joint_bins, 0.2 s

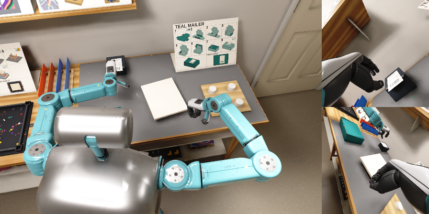R joints 112 82 -95 119 103 -58 -15, 452 -300 968, 0 0 -100, 64 77 0, 0, tips 14 42 123, 21 51 125, 4 52 125. L joints 87 27 -87 88 -2 -79 91, 722 170 963, 64 21 -74, -71 -23 -67, 27, tips 15 -26 124, 21 -68 125, 4 -68 125. Torso joints 232. Base. Camera -162 -225 1887, 57 8 -82, 13 -99 0

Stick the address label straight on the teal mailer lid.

128 129 128 129 128 128 129 0 128 128 128 128 128 128 128 128 128 129 120 131 107 128 142 126 72 128 128 128 128 128 128 128 128 128 128 128 128 128
